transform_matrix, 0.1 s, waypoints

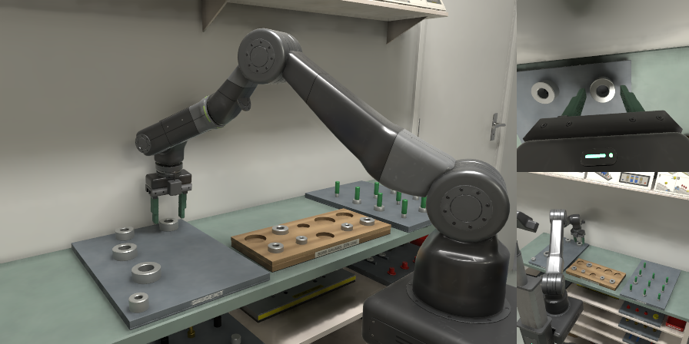R 748 187 54, 14 -1 -99, -9 -100 0, 64. Base. Camera -213 694 420, 74 -64 -23, -65 -76 0
matrix: 0.986 -0.092 0.138 0.748 -0.092 -0.996 -0.012 0.187 0.139 -0.001 -0.990 0.054; gripper: 0.064
base: 0.000 0.000 0.000

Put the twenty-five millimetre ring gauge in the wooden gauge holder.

matrix: 0.986 -0.095 0.137 0.748 -0.093 -0.995 -0.020 0.187 0.138 0.007 -0.990 0.044
base: 0.000 0.001 -0.001
